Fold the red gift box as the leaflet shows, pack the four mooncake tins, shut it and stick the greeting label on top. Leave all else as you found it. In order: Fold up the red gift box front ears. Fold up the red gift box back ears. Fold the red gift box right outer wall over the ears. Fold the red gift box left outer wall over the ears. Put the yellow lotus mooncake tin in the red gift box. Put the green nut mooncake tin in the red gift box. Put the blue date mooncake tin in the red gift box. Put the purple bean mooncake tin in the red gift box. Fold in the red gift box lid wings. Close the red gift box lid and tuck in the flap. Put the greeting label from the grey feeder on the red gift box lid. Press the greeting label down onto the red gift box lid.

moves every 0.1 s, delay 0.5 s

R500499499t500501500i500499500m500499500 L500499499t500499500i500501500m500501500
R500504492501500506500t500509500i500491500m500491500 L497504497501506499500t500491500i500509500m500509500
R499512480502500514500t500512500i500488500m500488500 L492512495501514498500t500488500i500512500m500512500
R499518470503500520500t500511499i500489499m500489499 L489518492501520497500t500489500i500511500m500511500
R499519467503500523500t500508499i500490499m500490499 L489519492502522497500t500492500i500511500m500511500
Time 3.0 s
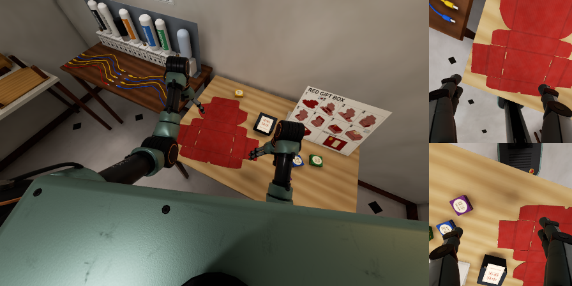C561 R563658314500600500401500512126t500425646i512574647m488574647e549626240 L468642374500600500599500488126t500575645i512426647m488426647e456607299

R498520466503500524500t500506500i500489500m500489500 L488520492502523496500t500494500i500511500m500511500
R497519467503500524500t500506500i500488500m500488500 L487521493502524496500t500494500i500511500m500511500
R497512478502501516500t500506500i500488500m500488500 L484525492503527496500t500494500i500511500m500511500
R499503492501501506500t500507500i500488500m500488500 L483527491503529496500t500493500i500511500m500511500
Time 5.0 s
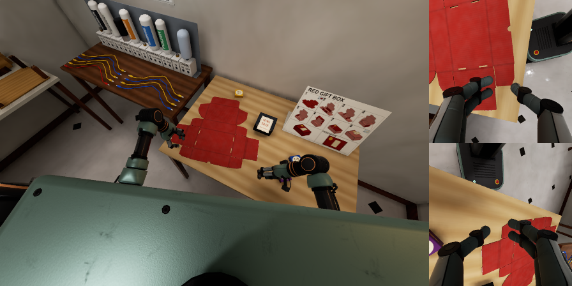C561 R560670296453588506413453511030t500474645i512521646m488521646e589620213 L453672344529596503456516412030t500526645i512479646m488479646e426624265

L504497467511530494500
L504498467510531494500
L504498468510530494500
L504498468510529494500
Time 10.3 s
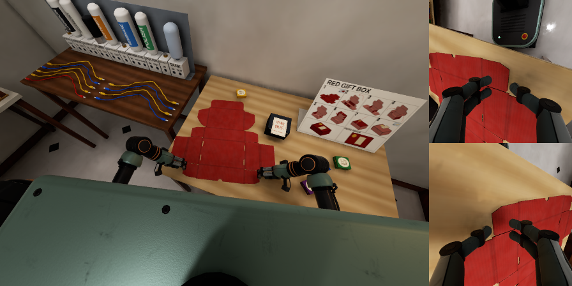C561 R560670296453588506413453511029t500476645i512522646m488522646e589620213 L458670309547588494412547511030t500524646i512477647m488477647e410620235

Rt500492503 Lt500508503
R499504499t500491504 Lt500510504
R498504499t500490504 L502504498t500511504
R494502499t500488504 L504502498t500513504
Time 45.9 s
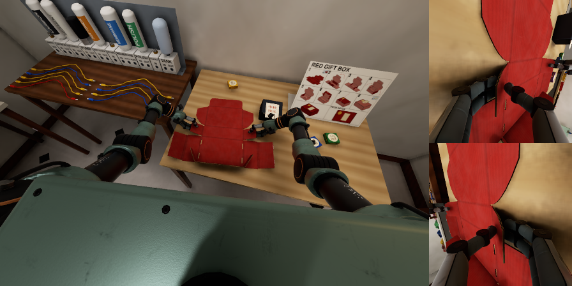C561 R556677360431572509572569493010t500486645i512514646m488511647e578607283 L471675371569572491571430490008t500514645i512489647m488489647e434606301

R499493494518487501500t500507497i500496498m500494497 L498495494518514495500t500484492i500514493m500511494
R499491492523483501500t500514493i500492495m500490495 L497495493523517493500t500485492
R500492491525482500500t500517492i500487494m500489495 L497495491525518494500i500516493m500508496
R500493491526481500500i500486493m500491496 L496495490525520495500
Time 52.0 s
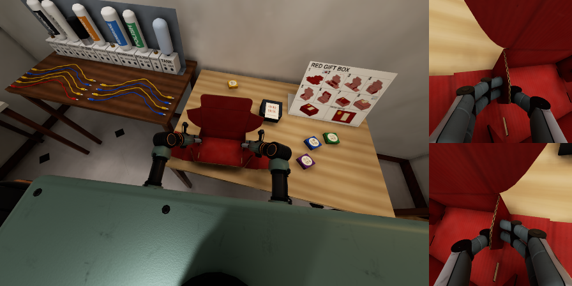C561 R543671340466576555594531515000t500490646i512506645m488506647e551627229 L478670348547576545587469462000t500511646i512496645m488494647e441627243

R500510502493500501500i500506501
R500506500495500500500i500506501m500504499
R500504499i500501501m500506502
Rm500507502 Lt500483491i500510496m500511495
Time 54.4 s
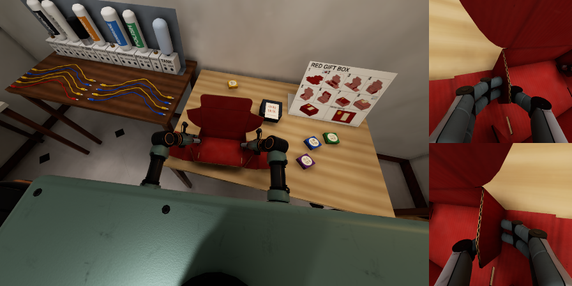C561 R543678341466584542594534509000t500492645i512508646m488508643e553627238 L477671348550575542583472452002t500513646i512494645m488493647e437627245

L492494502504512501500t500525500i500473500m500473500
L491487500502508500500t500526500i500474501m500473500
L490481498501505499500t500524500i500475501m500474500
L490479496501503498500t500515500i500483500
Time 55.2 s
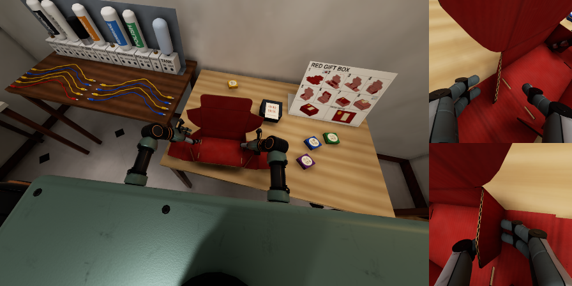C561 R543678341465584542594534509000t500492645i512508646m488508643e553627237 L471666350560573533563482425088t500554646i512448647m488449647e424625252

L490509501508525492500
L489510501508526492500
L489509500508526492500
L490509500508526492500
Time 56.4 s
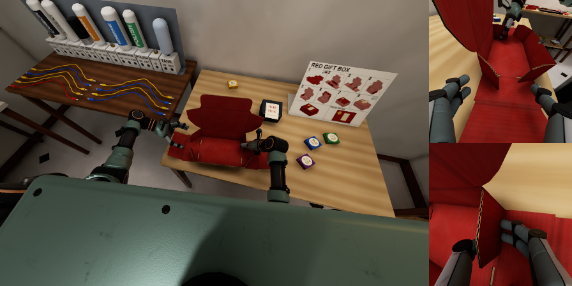C561 R543678340465584542594534509000t500492645i512508646m488508643e553627237 L459667348586549485484497401104t500561646i512440647m488440647e417616281

L521501483500493500500
L523500486
L526500490
L528500492
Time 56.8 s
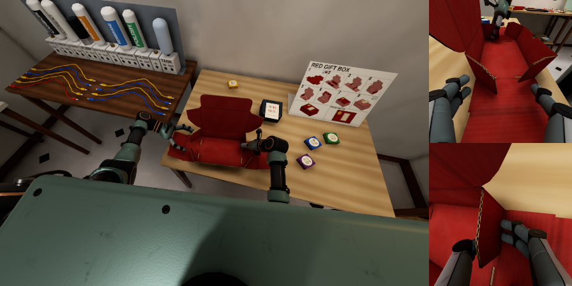C561 R543678340465584542594534509000t500492645i512508646m488508643e553627237 L466671345586547482479500402104t500561646i512440647m488440647e421617281

L530500494499500500500i500502500
L532500495
L530500496t500500499
L525500497t500501499
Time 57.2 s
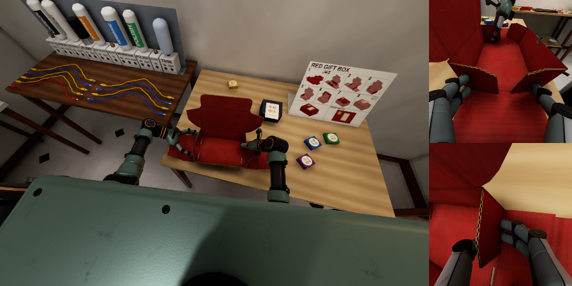C561 R543678341466584542594534509000t500492645i512508646m488508643e554627237 L475671340587547488486500401105t500561646i512438646m488440647e424622271

L506499500i500499500
L482497503
L468497505t500501500i500498500
L465497505
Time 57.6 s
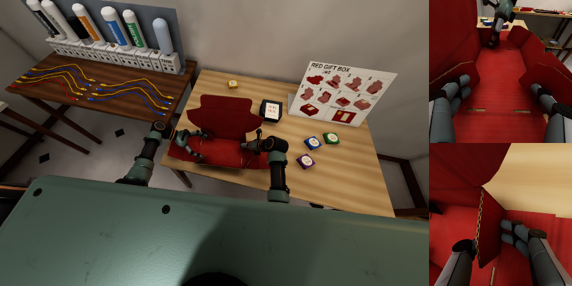C561 R543678341465584542594534509000t500492645i512508646m488508643e553627237 L488672338587547487486500401103t500561646i512441647m488440647e432624268

L465497506
L468496505i500498500
L478497503i500499500
hold
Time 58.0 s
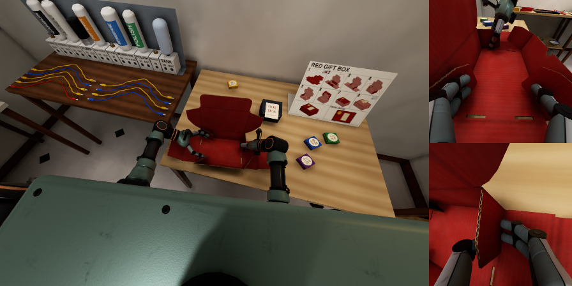C561 R543678341465584542594534509000t500492645i512508646m488508643e553627237 L484671339587547487486500401104t500561645i512441647m488440647e429623269

Li500501500
hold
hold
L493487496500500495500t500495501i500504500m500503500
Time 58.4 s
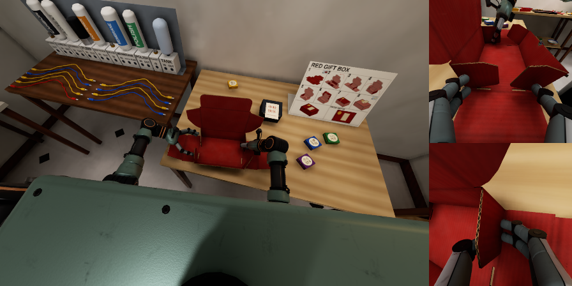C561 R543678341465584542594534509000t500492645i512508646m488508643e553627237 L471670341587547487486500401105t500562645i512439647m488440647e421621272

L488475493500499489500t500487501i500512500m500511500
L495471491500498482500t500488500m500511500
L507472491500498478500t500498500i500502500m500501500
L514474491501498477500t500488500i500509500m500509500
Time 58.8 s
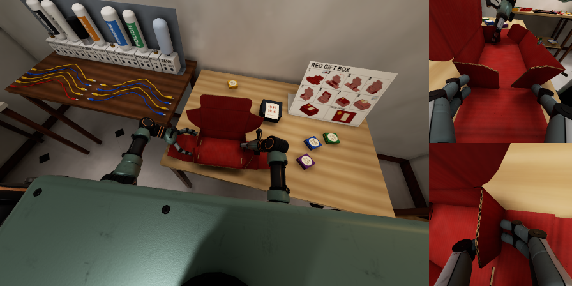C561 R543678341465584542594534509000t500492645i512508646m488508643e553627237 L470670341587547487486500401105t500562645i512440647m488440647e421621272

L519478491501498479500t500502500i500503500m500503500
L525487492501499486500t500501500i500502500
L529497494t500499500i500504500m500504500
L525505496500500499500t500484499i500512499m500513499
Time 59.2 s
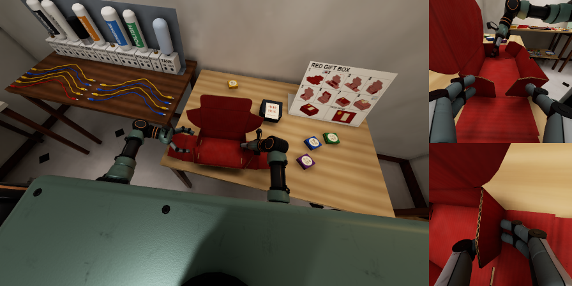C561 R543678341465584542594534509000t500492645i512508646m488508643e554627237 L469659338596525489488503401085t500551646i512449647m488449647e417620268

L517509497t500499500i500498500m500498500
L508511501
L503512505t500508500i500493500
L501511507
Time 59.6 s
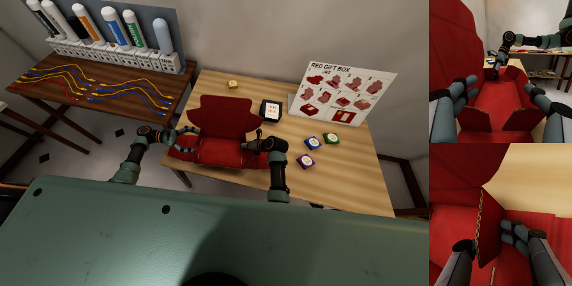C561 R543678341465584542594534509000t500492645i512508646m488507643e553627237 L479653335599506491491506401079t500550646i512454647m488454647e422623265

L501511506
Ri500489496 L501511506
L501513504
L501516502
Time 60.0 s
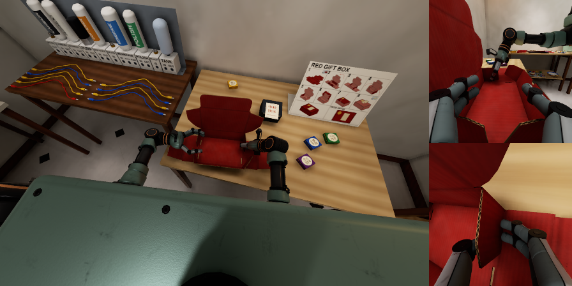C561 R543678341465584542594534509000t500492645i512508646m488507643e553627237 L484657336600505491491506401078t500548646i512453647m488453647e426623268

L501516502t500501499
L500516500m500498499
Lt500502499m500496499
Lm500494499
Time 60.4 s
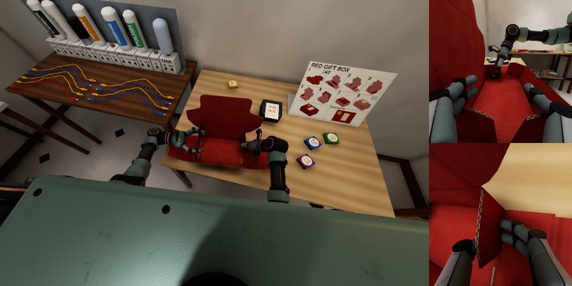C561 R543678341465584542594534509000t500492645i512508646m488508643e553627237 L484661339599505491491506401079t500548646i512452647m488452647e428622274

Lt500504500m500492499
Rt500511495i500491497m500496499
R499501499t500504499i500497499m500498500 Lt500504500m500491499
R500498499t500499500i500501500m500501500 Lm500491499
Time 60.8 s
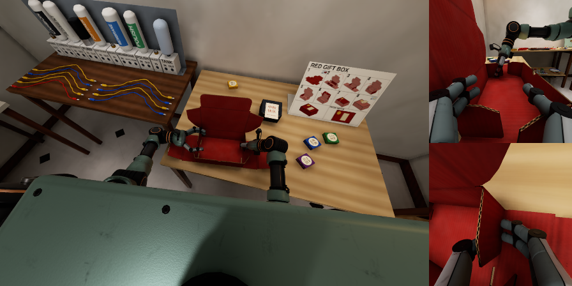C561 R543678342465584543594534509000t500492645i512508647m488508643e553627239 L484662341599506491491510401075t500547645i512452647m488457647e429621277

R501496499502497500500t500498500i500502500m500502500 Lm500491499
R502493499505495499500t500497500i500503500m500503500 Lt500503500
R504490499509492498500t500496499i500504499m500504500
R506489499512489497500t500487499i500513499m500516501
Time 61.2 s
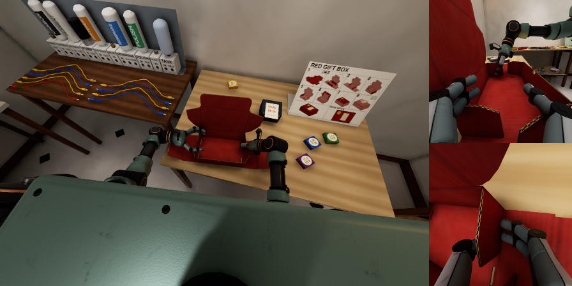C561 R543678342465584542594534509000t500491645i512508647m488508644e553627239 L484662341599506491491510401078t500549645i512452647m488455647e429621277

R507489499513488497500t500480500i500520500m500528502 Lm500501501
R508491499512487497500t500474500i500525500m500532501 Lm500503501
R508494502510486497500t500473500i500527500m500529501 Lm500504501
R509497503507485497500t500473500i500527500m500526501 Lt500497500i500503500m500505501
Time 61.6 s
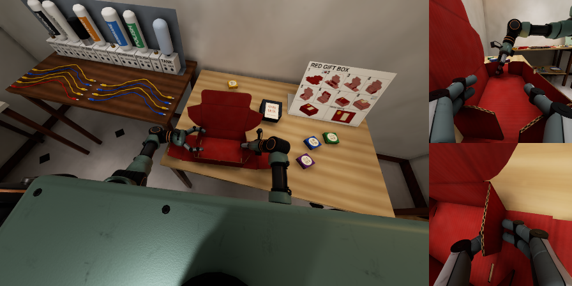C561 R544675341463581546593532518007t500488645i512512647m488512644e555627236 L484662342599507491491511401083t500550646i512452647m488446645e429621277

R509495503505487498500t500478500i500523500m500519500 Lt500490500i500508500m500509501
R510490501503490499500m500509500 Lt500484499i500512500m500514501
R510483497502493500500m500501499
R509479495501495501500m500499500 Lt500497500i500502500m500508500
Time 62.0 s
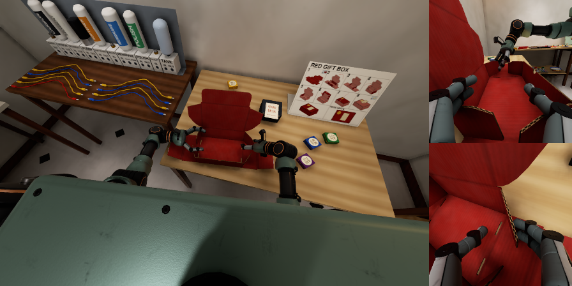C561 R546671340459575552590524537055t500465646i512533647m488540646e560628232 L484662342599507491490511401083t500550646i512452647m488446646e429621277

R509477494500497502500 Lt500505500i500496500m500500499
R510479495501496503500 Lt500509500i500494500m500495500
R510491496504487504500 Lt500509500i500494500m500493500
R510504499507479505500 Lt500508500i500495500m500492500
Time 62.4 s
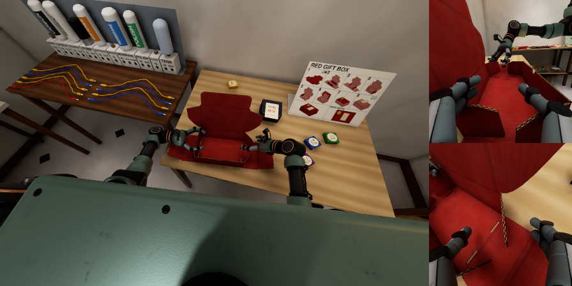C561 R551666340451572549582518555104t500440646i512560647m488561647e571627233 L484662341599506491491512401057t500535645i512463647m488459647e429621277

R511510500509475505500 Lt500507500
R510511500510474505500 Li500497500m500494500
R510511500510475505500 Lt500505500
R509510501510475505500 L498514497m500495500
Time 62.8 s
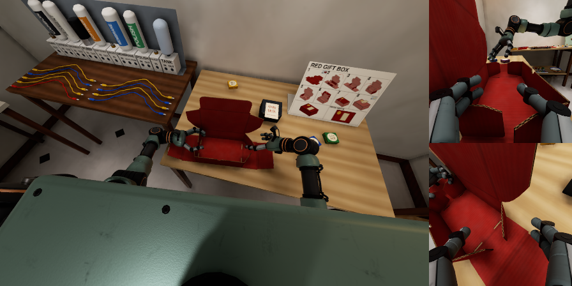C561 R554658337444569545575519564104t500439646i512560647m488561647e582625232 L484662341599506491491511401062t500539645i512458647m488461647e429621277

R509510500510474505500 Li500499500
R508511500509475505500
R503514501507480504500 Lt500503500i500499500
R495515502505487503500
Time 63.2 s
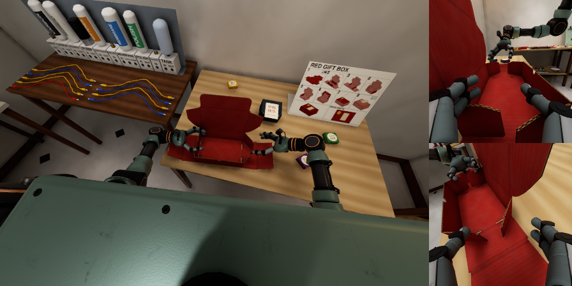C561 R558663335424558530545513589104t500439646i512560647m488561647e589622241 L484662341599506491491511401071t500544645i512454647m488457647e429621277

R484513501502494502500
R477509500
R475506496500504500500
R476503492500507500500
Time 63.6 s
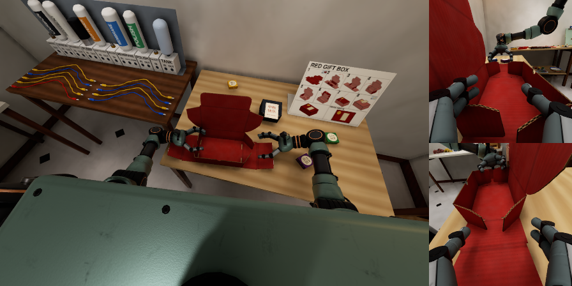C561 R562667334413549509511502599105t500439646i512560647m488561647e589618257 L484662341599506491491511401074t500545646i512454647m488455647e428621277

R475502491500506500500
R475501495500504500500
R472501500 Lt500503500
R470501503i500499500
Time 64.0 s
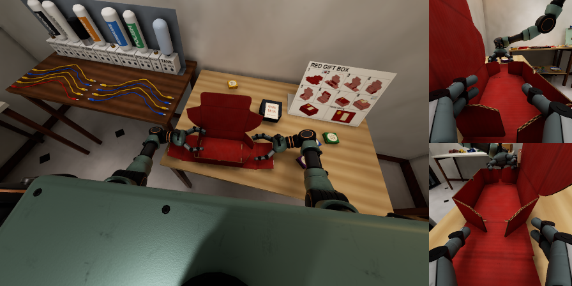C561 R553671334412547507507500600105t500439646i512560647m488561647e584620257 L484662341599506491491512401075t500546646i512453647m488454647e429621277

R468501504
R468501505
R470501506
R477501505t500498500
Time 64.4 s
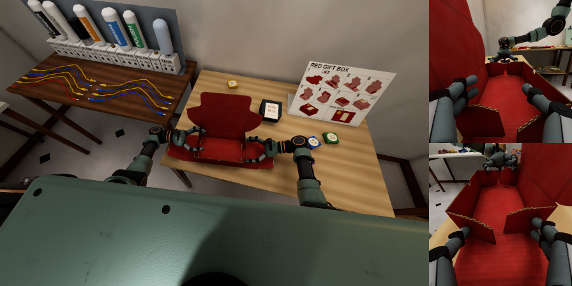C561 R544671331413547513514499599105t500439646i512561647m488561647e580623250 L484662342599506491491511401075t500546646i512453647m488454646e429621277

R499500503
R522499500
R534498498
R535498498i500501500
